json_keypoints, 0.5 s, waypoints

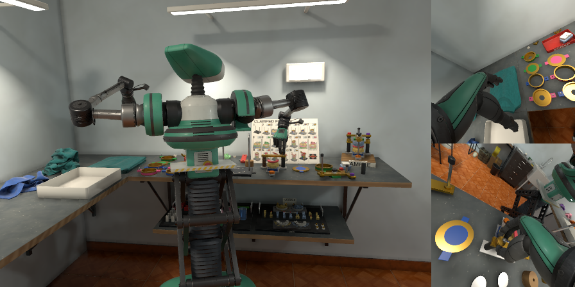R 321 -508 108, 0 1 -100, -86 52 1, 17, tips 15 31 124, 24 64 125, 6 63 125, -10 43 56, -22 42 51. L 398 332 336, 0 1 -100, -100 -1 0, 96, tips 15 12 123, 21 -106 124, 4 -106 125, -13 -107 122, -28 -104 102. Base. Camera -1461 140 523, 97 -14 -19, -15 -99 -3
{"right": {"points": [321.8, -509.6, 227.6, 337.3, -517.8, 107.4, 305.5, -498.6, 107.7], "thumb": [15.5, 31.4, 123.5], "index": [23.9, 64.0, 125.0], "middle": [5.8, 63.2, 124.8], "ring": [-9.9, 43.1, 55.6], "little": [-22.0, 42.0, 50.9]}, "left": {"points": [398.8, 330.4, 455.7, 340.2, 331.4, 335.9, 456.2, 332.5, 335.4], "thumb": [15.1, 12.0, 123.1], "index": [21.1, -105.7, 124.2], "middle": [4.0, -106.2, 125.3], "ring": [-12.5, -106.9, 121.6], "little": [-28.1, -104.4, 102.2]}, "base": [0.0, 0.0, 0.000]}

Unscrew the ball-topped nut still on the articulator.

{"right": {"points": [320.1, -509.6, 233.3, 332.2, -526.4, 113.2, 309.2, -490.5, 113.4], "thumb": [15.3, 28.2, 123.9], "index": [24.2, 66.6, 125.3], "middle": [5.8, 66.5, 125.1], "ring": [-10.1, 42.4, 55.9], "little": [-21.5, 41.6, 50.9]}, "left": {"points": [398.1, 332.1, 455.2, 340.0, 332.1, 335.2, 456.0, 332.1, 335.1]}, "base": [0.1, 0.5, 0.000]}
